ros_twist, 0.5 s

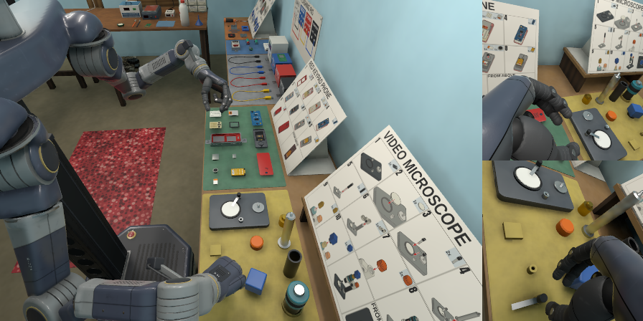R 434 -329 72, 0 0 -100, 64 77 0, 27, tips 15 26 125, 24 68 126, 6 68 126, -10 40 66, -22 39 60. L 424 172 248, -10 -81 -57, -99 12 0, 30, tips 15 -24 124, 24 -69 126, 6 -69 125, -10 -40 66, -22 -39 60. Base. Camera 461 -567 739, 5 70 -71, 100 -6 1

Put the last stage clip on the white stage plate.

right_twist: {linear: {x: 0.003, y: -0.003, z: -0.038}, angular: {x: 0.00, y: 0.00, z: 0.00}}
right_gripper: {position: 0.027}
right_thumb: {thumb_x: 0.000, thumb_y: 0.000, thumb_z: 0.000}
right_index: {index_x: 0.000, index_y: 0.000, index_z: 0.000}
right_middle: {middle_x: 0.000, middle_y: 0.000, middle_z: 0.000}
right_ring: {ring_x: 0.000, ring_y: 0.000, ring_z: 0.000}
right_little: {little_x: 0.000, little_y: 0.000, little_z: 0.000}
left_twist: {linear: {x: 0.000, y: 0.000, z: 0.000}, angular: {x: 0.00, y: 0.00, z: 0.00}}
left_gripper: {position: 0.030}
left_thumb: {thumb_x: 0.000, thumb_y: 0.000, thumb_z: 0.000}
left_index: {index_x: 0.000, index_y: 0.000, index_z: 0.000}
left_middle: {middle_x: 0.000, middle_y: 0.000, middle_z: 0.000}
left_ring: {ring_x: 0.000, ring_y: 0.000, ring_z: 0.000}
left_little: {little_x: 0.000, little_y: 0.000, little_z: 0.000}
cmd_vel: {linear: {x: 0.000, y: 0.000}, angular: {z: 0.000}}
